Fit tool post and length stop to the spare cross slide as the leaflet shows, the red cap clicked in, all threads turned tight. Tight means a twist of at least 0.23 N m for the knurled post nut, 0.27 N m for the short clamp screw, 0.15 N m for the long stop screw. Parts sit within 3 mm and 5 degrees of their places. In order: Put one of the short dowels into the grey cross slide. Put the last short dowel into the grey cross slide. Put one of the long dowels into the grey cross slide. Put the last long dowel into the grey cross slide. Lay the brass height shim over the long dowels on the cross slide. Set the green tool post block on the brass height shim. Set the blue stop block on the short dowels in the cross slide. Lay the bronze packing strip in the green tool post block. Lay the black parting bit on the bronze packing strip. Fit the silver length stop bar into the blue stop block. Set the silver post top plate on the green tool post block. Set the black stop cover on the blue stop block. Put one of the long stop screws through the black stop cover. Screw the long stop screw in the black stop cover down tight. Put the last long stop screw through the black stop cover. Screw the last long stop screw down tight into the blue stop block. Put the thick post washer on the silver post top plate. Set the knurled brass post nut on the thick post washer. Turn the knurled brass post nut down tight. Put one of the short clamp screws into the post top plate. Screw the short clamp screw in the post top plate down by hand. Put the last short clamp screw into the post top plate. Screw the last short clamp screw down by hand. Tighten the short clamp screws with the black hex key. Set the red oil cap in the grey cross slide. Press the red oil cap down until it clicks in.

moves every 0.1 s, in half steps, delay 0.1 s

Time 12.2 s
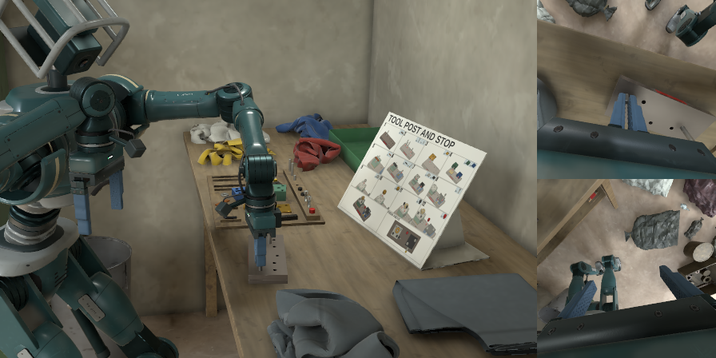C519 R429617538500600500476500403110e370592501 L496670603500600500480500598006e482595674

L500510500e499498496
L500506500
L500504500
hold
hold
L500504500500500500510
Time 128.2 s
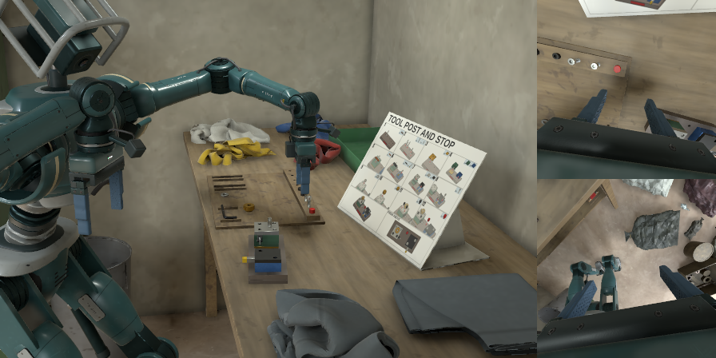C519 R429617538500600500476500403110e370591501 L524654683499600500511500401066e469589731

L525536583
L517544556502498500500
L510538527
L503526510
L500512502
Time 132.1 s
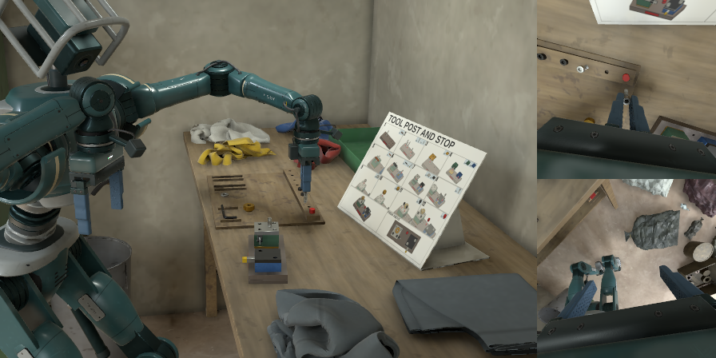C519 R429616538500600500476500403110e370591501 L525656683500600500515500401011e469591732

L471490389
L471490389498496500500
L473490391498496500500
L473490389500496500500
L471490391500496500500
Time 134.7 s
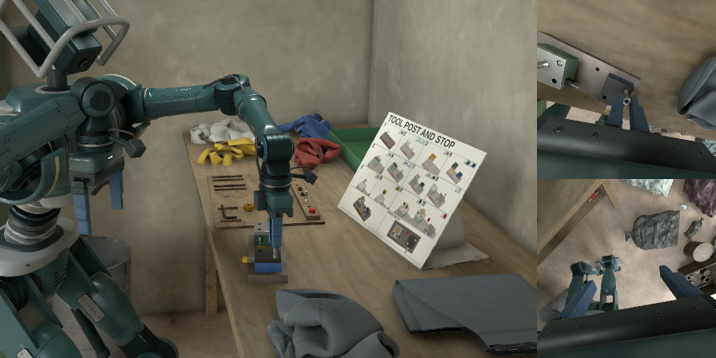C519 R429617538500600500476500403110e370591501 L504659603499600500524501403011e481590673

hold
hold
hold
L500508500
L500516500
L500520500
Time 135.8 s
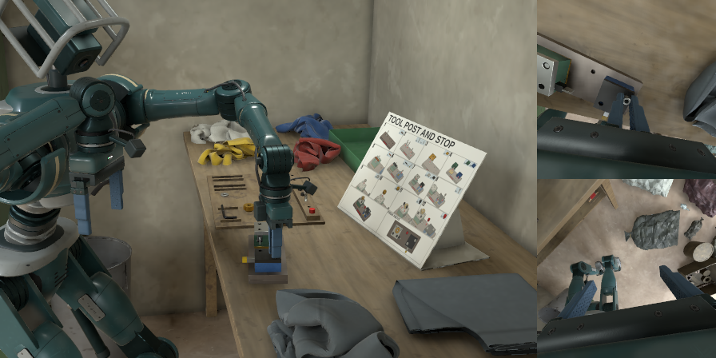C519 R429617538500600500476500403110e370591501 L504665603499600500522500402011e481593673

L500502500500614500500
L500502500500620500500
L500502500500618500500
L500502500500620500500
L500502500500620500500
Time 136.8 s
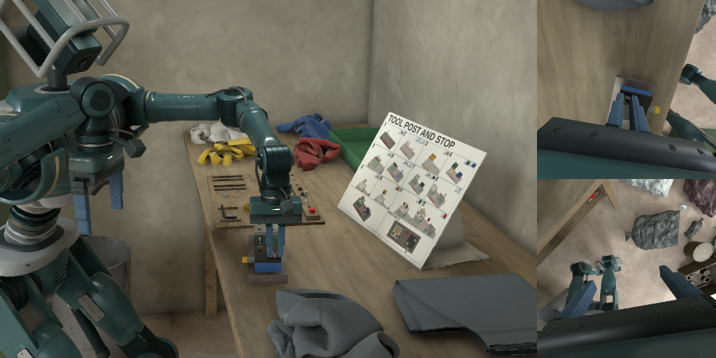C519 R429617538500600500476500403110e370591501 L504665603499600500400499496011e482597674

L500502500500500500510
L500502500500500500508
hold
hold
L500498500
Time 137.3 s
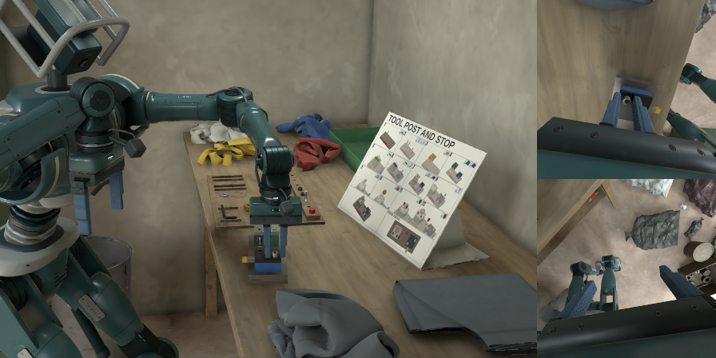C519 R429617538500600500476500403110e370591501 L504665603499600500400499497021e482598674

L500488500
L500480500
L500484500
hold
hold
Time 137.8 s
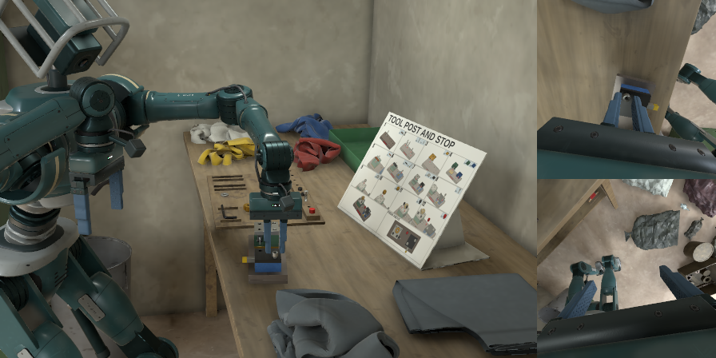C519 R429617538500600500476500403110e370591501 L504662603499600500400499496019e482596674

hold
L507498505500500500481
L514498512
L521500521
L522504523
L514514514
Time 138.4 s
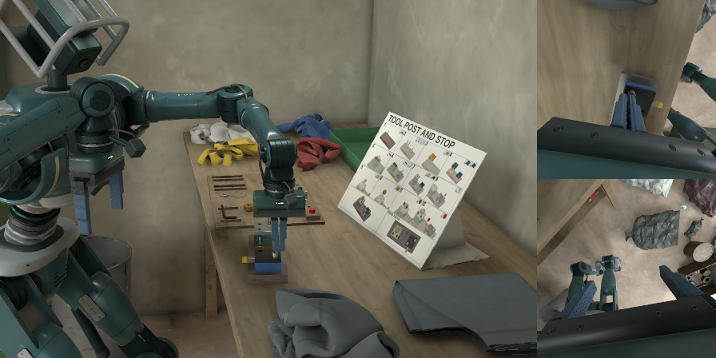C519 R429617538500600500476500403110e370591501 L507662605499600500400499496000e482596676

L504522501
L495516493
L488506488
L491502469
L497500452
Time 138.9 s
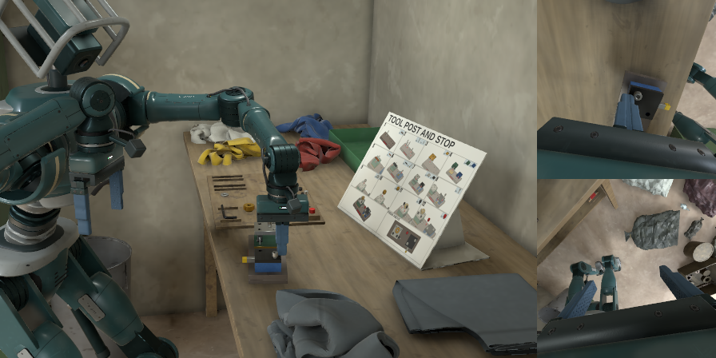C519 R429617538500600500476500403110e370591501 L508665606499600500400499496000e482598676

L501500465
L506500499
L506500529e506490525
L500500538
L491500524
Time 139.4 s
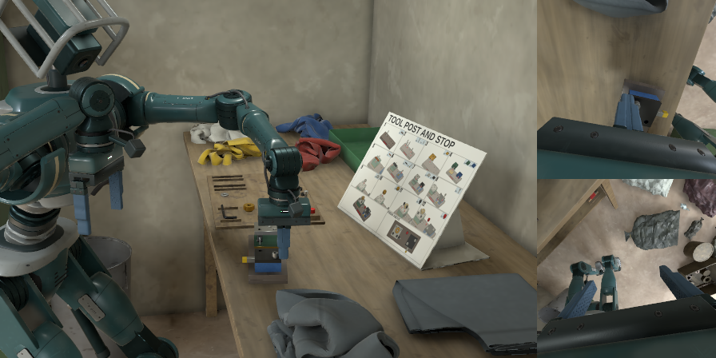C519 R429616538500600500476500403110e370591501 L509666603499600500400499496000e482598672

L488500500
L492498473
L497498452
L502498463
L508498497
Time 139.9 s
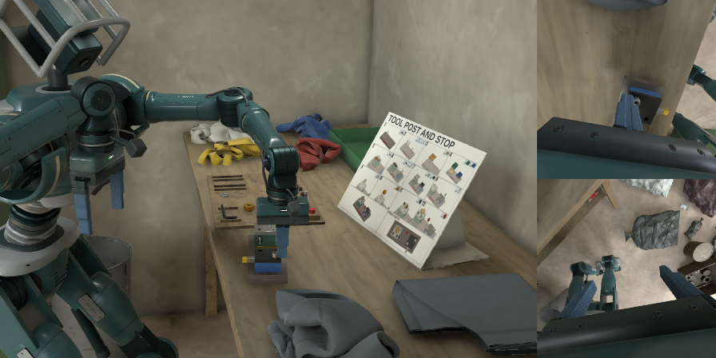C519 R430617538500600500476500403110e370591501 L508666602500600501400500496000e481598671

L506498527
L498500539
L489502524
L488500500
L494500471
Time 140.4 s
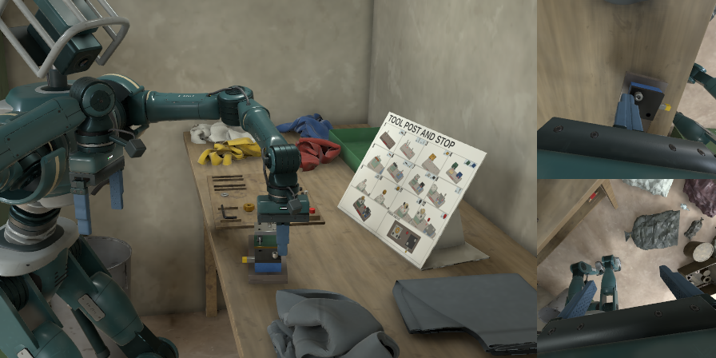C519 R429617538500600500476500403110e370591501 L508666606499600500400499496000e482597676

L497500452
L501498465
L506498497
L506498527
L500502538
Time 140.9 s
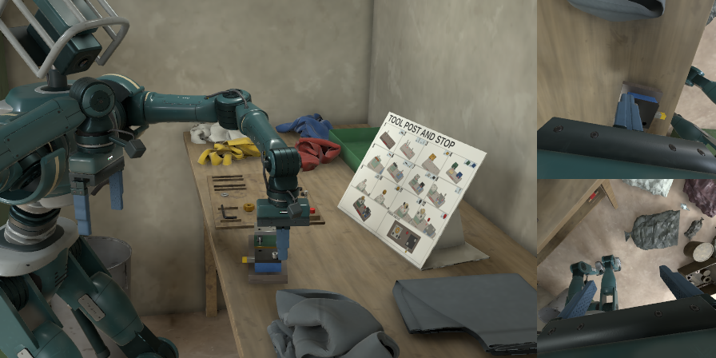C519 R429617538500600500476500403110e370591501 L509665601499600500400499497000e481598670

L491502524
L488500500
L492498471
L497500452
L501498464
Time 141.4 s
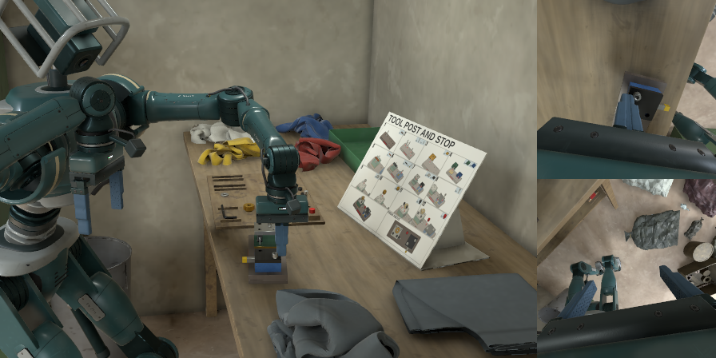C519 R429616538500600500476500403110e370591501 L508666605500600501400500496000e482597674

L506498497
L506498527
L500500538
L491502524
L488500500
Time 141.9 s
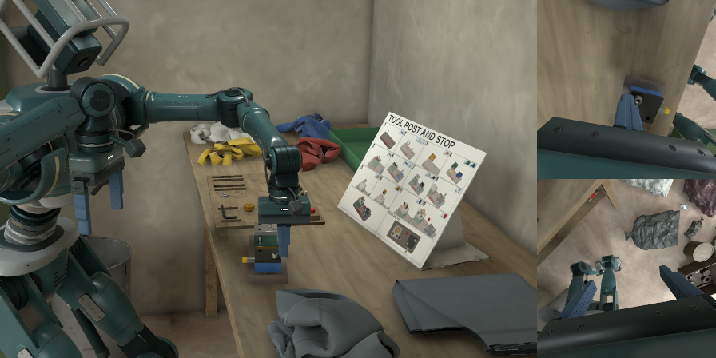C519 R429617538500600500476500403110e370591501 L509665605499600500400499496000e482598675

L492500473
L497500452
L501500464
L507498493
L507498509
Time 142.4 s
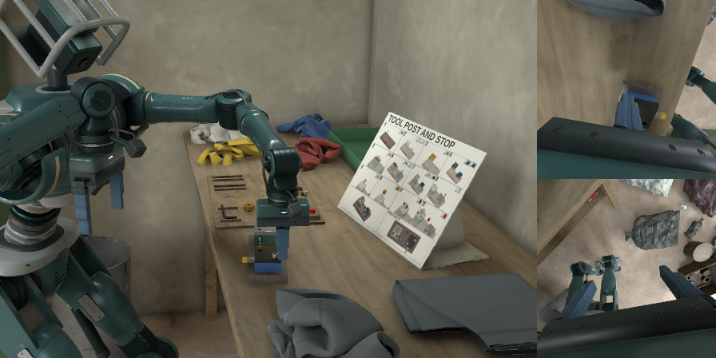C519 R429617538500600500476500403110e370591501 L508666600500600500400500496000e481598670

L505500505
hold
hold
L498502516
L496502529
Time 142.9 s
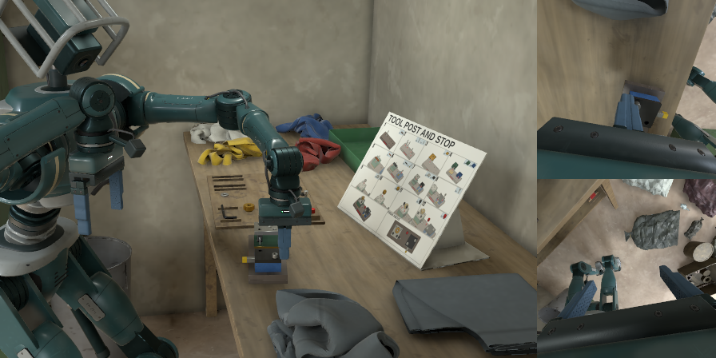C519 R429617538500600500476500403110e370591501 L509665601499600500400499496000e481598670

L493502519
L488500500
L492500475
L496500460
L502500473
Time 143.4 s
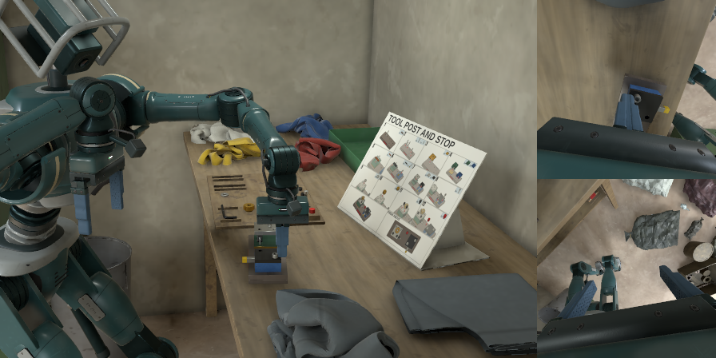C519 R429617538500600500476500403110e370591501 L508666604500600500400500496000e482598673

L508500499
L508498523
L499500533
L491500520
L490500500
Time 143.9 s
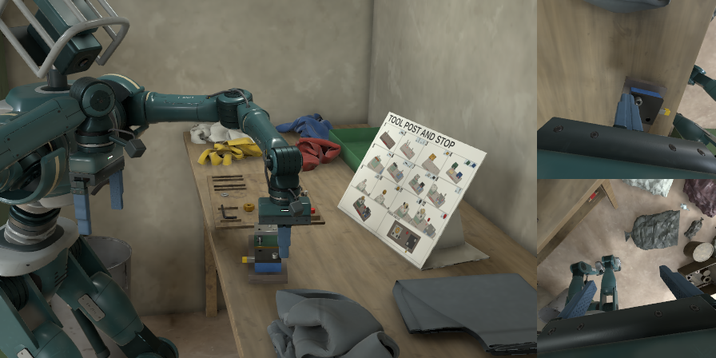C519 R429617538500600500476500403110e370591501 L509666604499600500400499496000e482598674

L492500475
L496500458
L502500471
L508500499
L508498525
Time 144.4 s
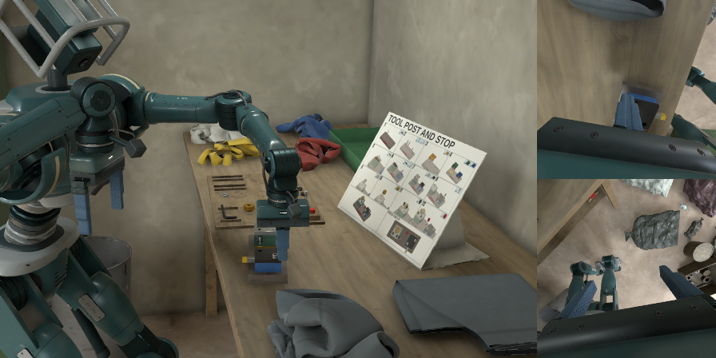C519 R429617538500600500476500403110e370591501 L508666600500600500400500496000e481599669

L499500533
L491500520
L488500500
L492500475
L496500458500500502500
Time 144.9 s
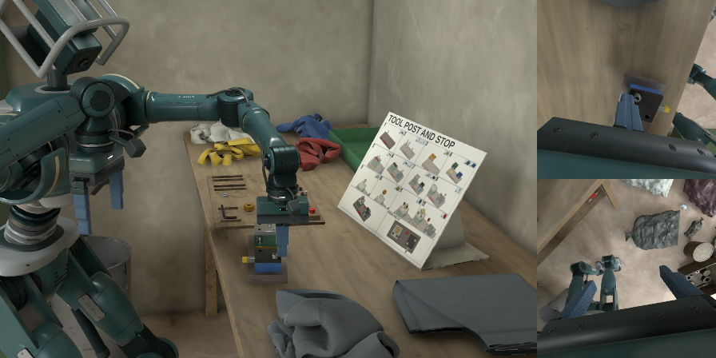C519 R429617538500600500476500403110e370591501 L508666605500600500400500496000e482598675

L501496465
L506494487
L501488504
L491482509
hold
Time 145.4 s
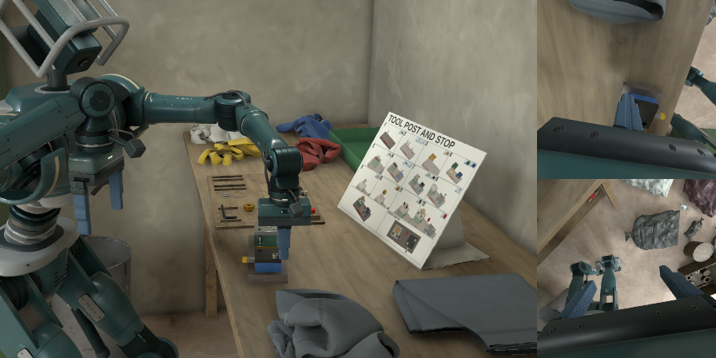C519 R429617538500600500476500403110e370591501 L509664600499600500400499496000e481598669

L496496503
hold
hold
L489502508500500500519
L478504513
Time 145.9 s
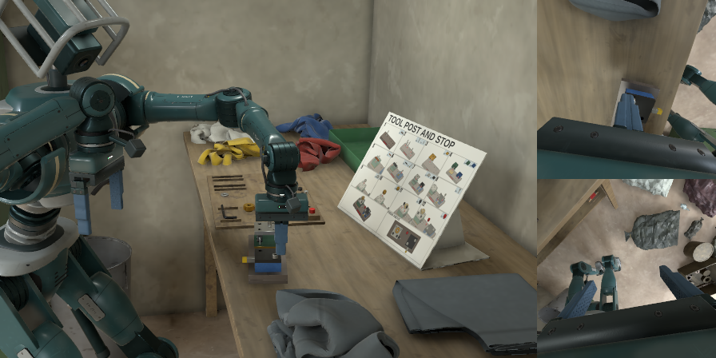C519 R429617538500600500476500403110e370591501 L507663601499600500400499496000e481597671

L481506511
L495508505
L500510500
L500510500
hold
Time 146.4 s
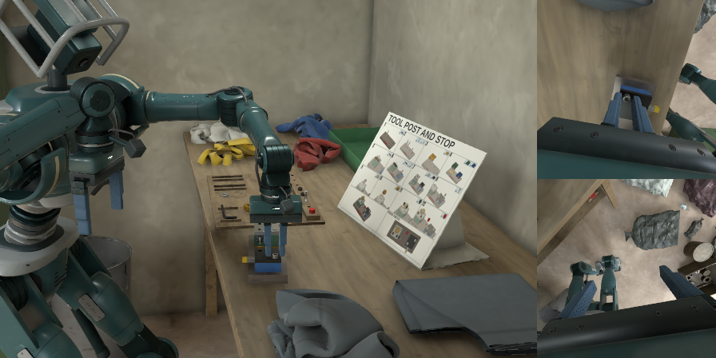C519 R429617538500600500476500403110e370591501 L504665603499600500400499496019e482597674

hold
hold
L500500500500500500481
hold
hold
hold
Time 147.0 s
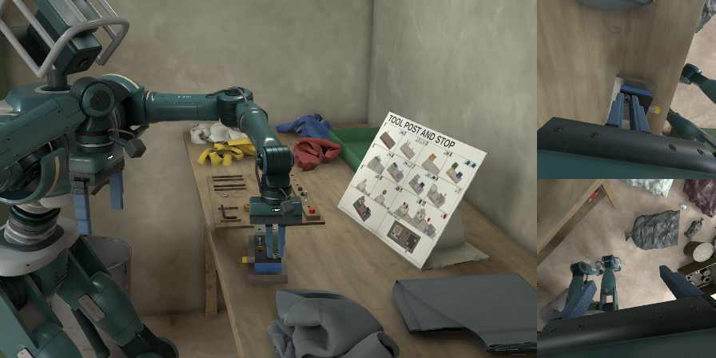C519 R429617538500600500476500403110e370591501 L504665603499600500400499496011e482598674

hold
hold
L500500500500520500500e500496498
L500500500500558500500
L500500500500564500500
L500500500500536500500
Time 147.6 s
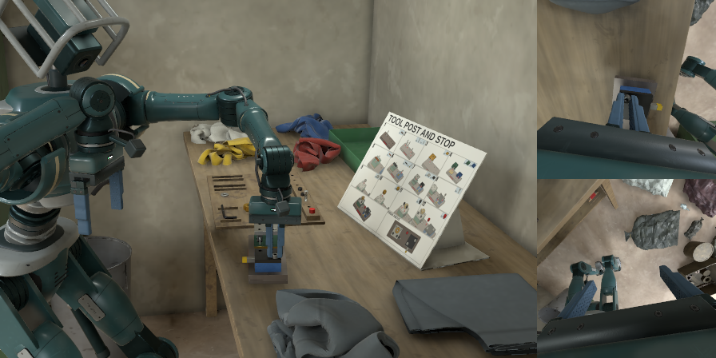C519 R429617538500600500476500403110e370591501 L504665603499600500401499515010e482597674

hold
hold
L500500500500540500500
L500500500500572500500
L500500500500554500500
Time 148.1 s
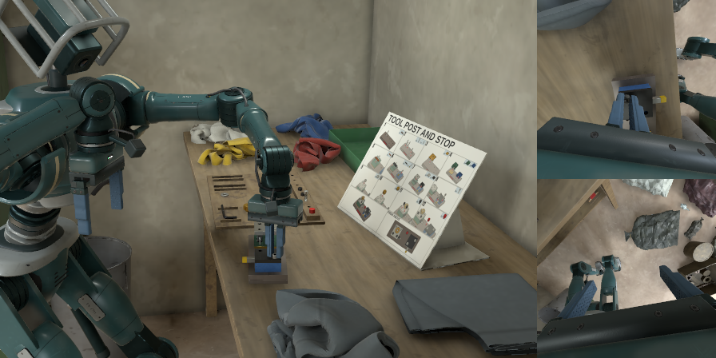C519 R429617538500600500476500403110e370591501 L504665603499600500409499540010e482598674

L500500500500522500500
hold
hold
L498500500500540500500
L498500500500572500500
